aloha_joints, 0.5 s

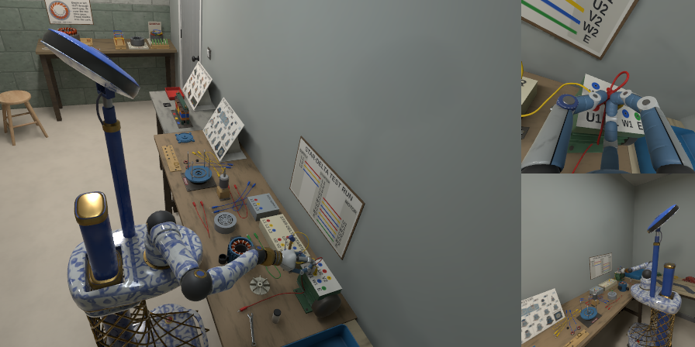R joints 86 81 72 122 1 -45 9, 621 -246 187, 94 -22 -28, -21 -98 6, 4, tips 0 -10 145, 7 8 144, -3 8 143. Torso joints 587. Base. Camera -45 -969 1302, 37 72 -59, 92 -38 11
[1.505, 1.412, 1.251, 2.122, 0.018, -0.788, 0.162, 0.03, 0.000, -0.010, 0.145, 0.007, 0.008, 0.144, -0.003, 0.008, 0.143, 0.587, 0.000, 0.000, 0.000]

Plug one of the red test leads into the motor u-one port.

[1.496, 1.402, 1.232, 2.119, 0.047, -0.779, 0.156, 0.17, 0.000, 0.013, 0.129, -0.021, -0.012, 0.120, 0.018, -0.010, 0.121, 0.586, 0.000, 0.000, 0.000]
